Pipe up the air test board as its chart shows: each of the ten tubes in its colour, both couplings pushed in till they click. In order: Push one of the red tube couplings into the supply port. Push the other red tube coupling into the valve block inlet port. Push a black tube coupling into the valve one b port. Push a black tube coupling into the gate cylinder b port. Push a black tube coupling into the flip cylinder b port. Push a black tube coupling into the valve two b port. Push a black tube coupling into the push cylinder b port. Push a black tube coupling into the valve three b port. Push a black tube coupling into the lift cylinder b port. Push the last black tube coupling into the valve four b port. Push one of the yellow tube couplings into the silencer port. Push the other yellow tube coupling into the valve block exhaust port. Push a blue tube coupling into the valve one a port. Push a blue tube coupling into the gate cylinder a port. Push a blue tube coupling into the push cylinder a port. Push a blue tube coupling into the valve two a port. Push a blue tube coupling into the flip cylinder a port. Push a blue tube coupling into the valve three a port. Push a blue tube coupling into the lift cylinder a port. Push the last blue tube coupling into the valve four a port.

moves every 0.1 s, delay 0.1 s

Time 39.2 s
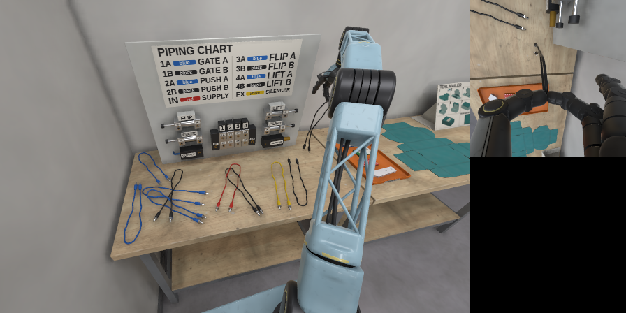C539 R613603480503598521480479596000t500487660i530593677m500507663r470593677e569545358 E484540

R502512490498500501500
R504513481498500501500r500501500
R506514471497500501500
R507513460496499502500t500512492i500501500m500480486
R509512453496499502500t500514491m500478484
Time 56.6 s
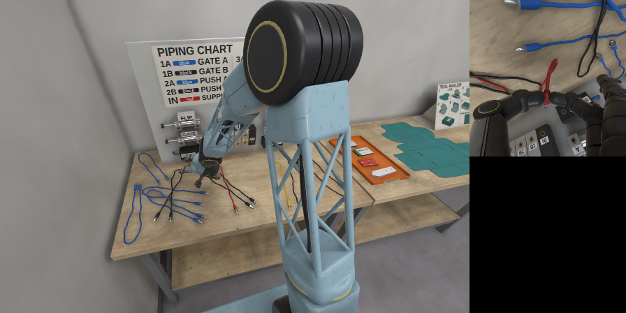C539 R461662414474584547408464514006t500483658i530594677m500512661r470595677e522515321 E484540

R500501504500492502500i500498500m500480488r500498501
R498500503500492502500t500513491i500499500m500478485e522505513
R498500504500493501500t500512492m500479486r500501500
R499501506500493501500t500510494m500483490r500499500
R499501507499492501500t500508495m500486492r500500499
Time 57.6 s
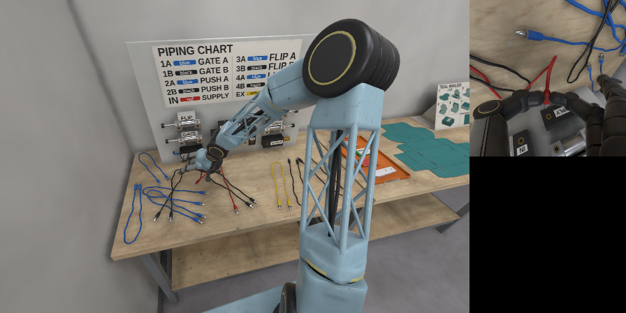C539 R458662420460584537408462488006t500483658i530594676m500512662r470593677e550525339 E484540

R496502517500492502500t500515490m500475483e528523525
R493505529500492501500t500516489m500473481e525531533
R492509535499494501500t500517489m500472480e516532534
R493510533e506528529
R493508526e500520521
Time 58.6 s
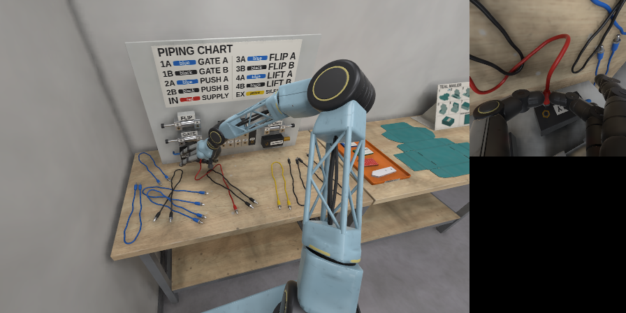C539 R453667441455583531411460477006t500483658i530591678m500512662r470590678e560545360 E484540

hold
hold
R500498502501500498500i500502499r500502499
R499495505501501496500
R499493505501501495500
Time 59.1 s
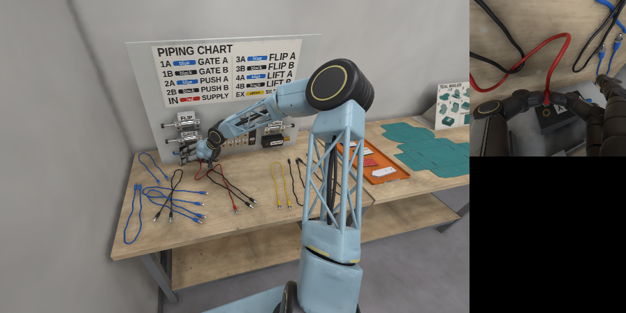C539 R453667442457584532410463477006t500483658i530593676m500512662r470593677e557543359 E484540

R499494505501501495500
R499497505
R499500504
R500501502500500499500
hold
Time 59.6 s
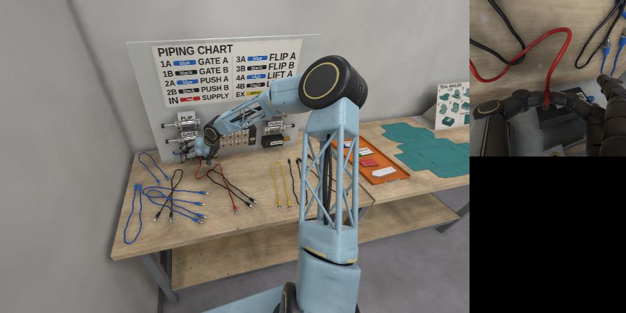C539 R453665444461586533408467478006t500483658i530594676m500512662r470594676e553542359 E484540

R499500500
hold
hold
R499500502
R499501504
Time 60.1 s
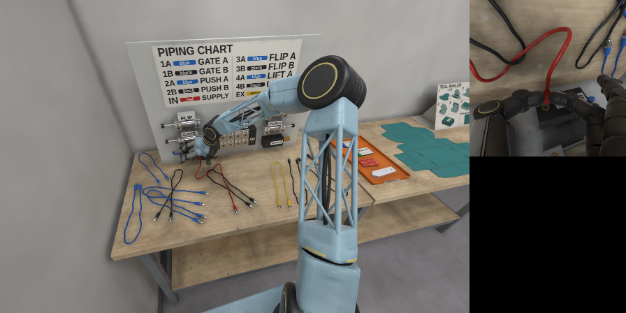C539 R453665444462586533408468478006t500483658i530594676m500512662r470594676e553542359 E484540

R499502504
R499501504t500510494m500483490
R500500505500500501500t500512493i500501500m500481488
R500498506500499500500t500513491m500478485r500499501
R500498506t500515490m500475483
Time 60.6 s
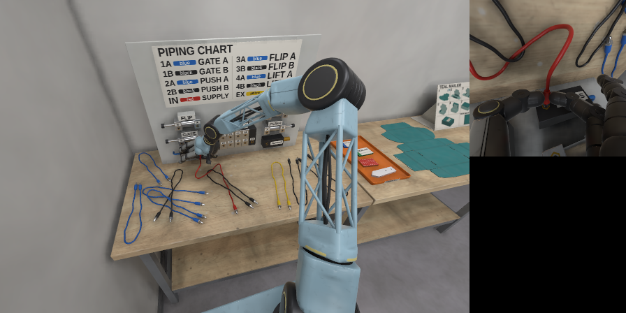C539 R452665446460586533409467476006t500483658i530595676m500512662r470595676e555544361 E484540

Rt500516489m500473481
Rt500517489m500472480
hold
hold
hold
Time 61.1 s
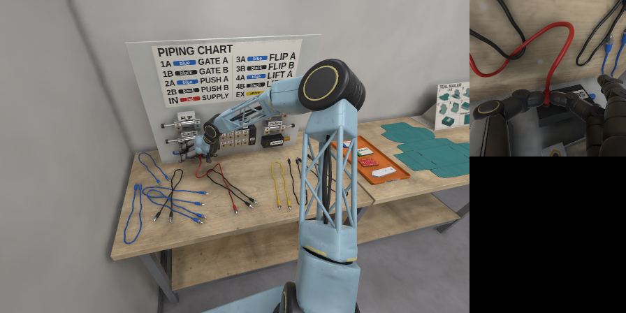C539 R452665447461586533409467476006t500483658i530595676m500512662r470596676e555544361 E484540

R499500505
R499500507
R499500508
R498500509
R498500509
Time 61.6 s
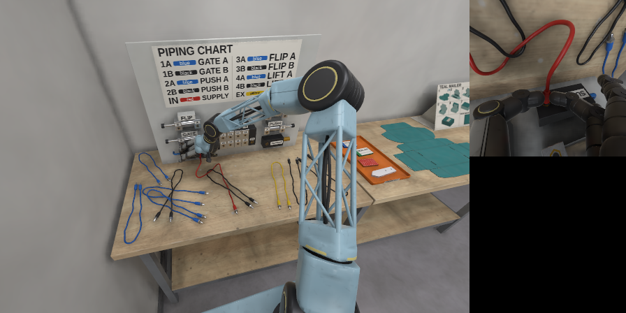C539 R452665448461586532409468476006t500483658i530595676m500512662r470595676e555545362 E484540

R498500510
R498500510
hold
hold
hold
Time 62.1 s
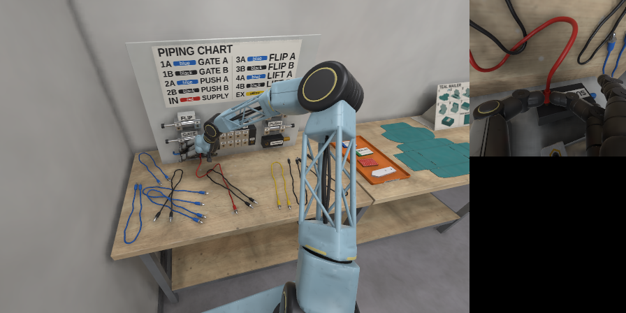C539 R452665449460586533409468474006t500483658i530595676m500512661r470595676e555546362 E484540

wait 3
R498500507t500509495m500484491
R499500506t500499500m500499500
R499500505m500501500
R500500503m500500501
R500500500m500501500
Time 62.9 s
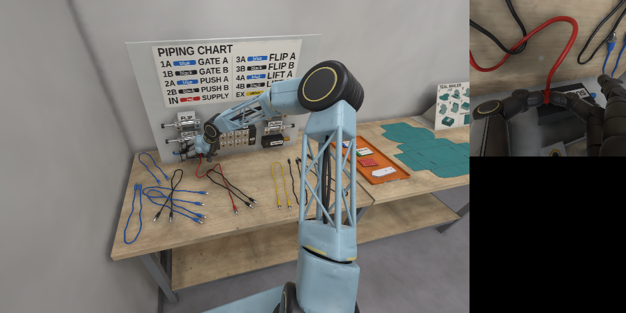C539 R452665449460585533409468473007t500482657i530595676m500513661r470595676e555545362 E484540

R501499497t500499500
R502496492t500495500m500505500
R504492486t500491500i500513493m500510499r500515492
R505487478498500500500t500491500i500517491m500511498r500519489
R507483472498498500500t500494501i500517490m500507499r500521487
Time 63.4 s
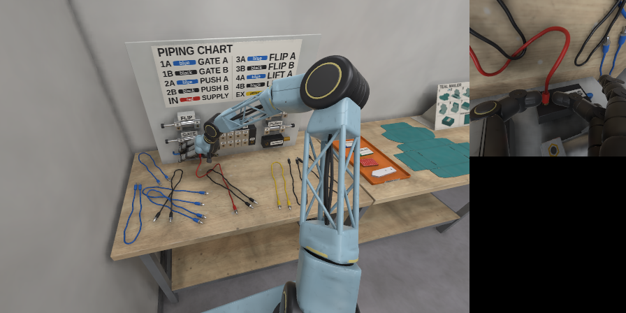C539 R453662442461586532409467476022t500475658i530605671m500521661r470606671e556540357 E484540

R510480468496492498500t500499500i500516489r500516489e522489483
R513479466494484496500i500513490r500512491e533501492
R515484467491474493500t500501500i500510492r500507494
R517488468490467490500i500506495r500503497
R518492468491462488500r500502498
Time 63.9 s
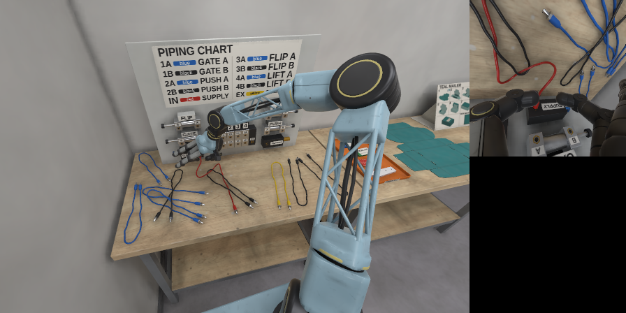C539 R461652424463592509419473447026t500474658i530623658m500524660r470621660e572543354 E484540

R519494465493457488500r500505496
R521496463497455489500
R522498462501455492500r500503497e513513505
R521499459503455495500e518510500
R523501458504455497500e523509497
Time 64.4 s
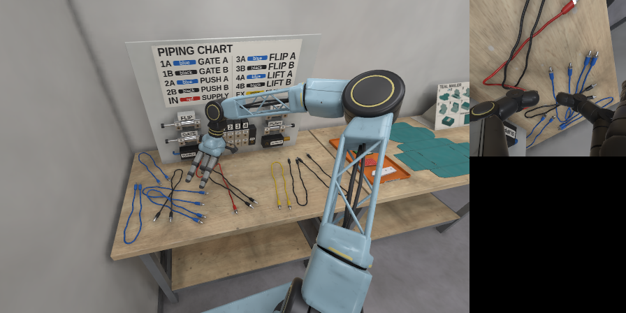C539 R473650403483598487480483403026t500474658i530624657m500524660r470625657e582551358 E484540

R523502458505455500500
R523504459504456502500
R522509463503460502500
R518515468502466503500e526522501
R513520476501475502500e523531509
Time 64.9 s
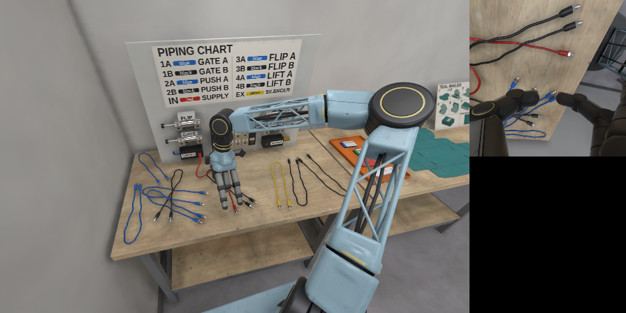C539 R484654382490599486554493416026t500474658i530624657m500524660r470625657e597558355 E484540

R508523485500484501500e516530512
R503521493500492501500
R501515497
R501508499
R500503500
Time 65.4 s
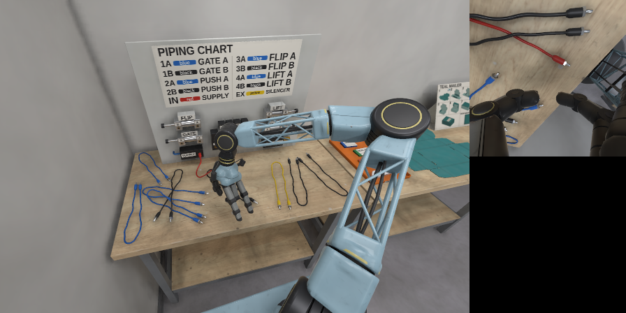C539 R487664378491598485566495425026t500474658i530624657m500524660r470625657e601567359 E484540

hold
hold
R500495501502503498500t500499500m500501500
R501490503504508495500t500495500m500504500e490482494
R500483504506515491500t500492500m500508500e483474492
